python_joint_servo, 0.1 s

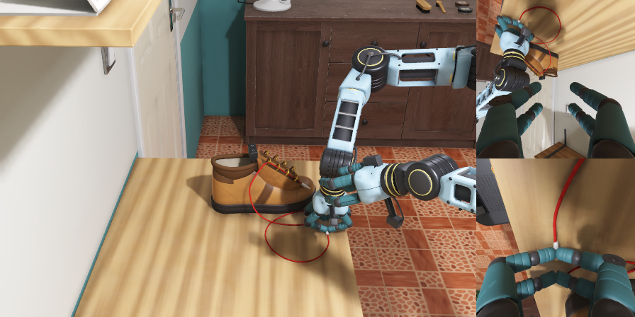R joints 88 22 -113 88 -95 77 -104, 467 -116 0, -2 -21 -98, 99 -14 1, 0, tips 19 -6 108, 19 7 109, -19 5 108, -19 -5 108. L joints 118 63 -119 123 -86 21 95, 510 79 261, 50 -70 -50, 81 58 0, 41, tips 19 28 131, 19 -28 131, -19 -29 131, -19 28 131. Torso joints 674. Base. Camera 789 982 875, -8 -86 -51, -100 9 0
right.servo_j([1.537, 0.383, -1.979, 1.538, -1.659, 1.346, -1.814])
right.gripper.move(0.000)
right.move_thumb(0.019, -0.006, 0.108)
right.move_index(0.019, 0.007, 0.109)
right.move_middle(-0.019, 0.005, 0.108)
right.move_ring(-0.019, -0.005, 0.108)
left.servo_j([2.063, 1.098, -2.074, 2.151, -1.503, 0.361, 1.664])
left.gripper.move(0.041)
left.move_thumb(0.019, 0.028, 0.131)
left.move_index(0.019, -0.028, 0.131)
left.move_middle(-0.019, -0.029, 0.131)
left.move_ring(-0.019, 0.028, 0.131)
torso.move(0.674)
base.move(0.000, 0.000, 0.000)

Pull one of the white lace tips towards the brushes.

right.servo_j([1.525, 0.397, -1.964, 1.583, -1.633, 1.360, -1.590])
right.move_thumb(0.019, -0.001, 0.105)
right.move_index(0.019, 0.000, 0.103)
right.move_middle(-0.019, -0.002, 0.103)
right.move_ring(-0.019, 0.002, 0.103)
left.gripper.move(0.040)
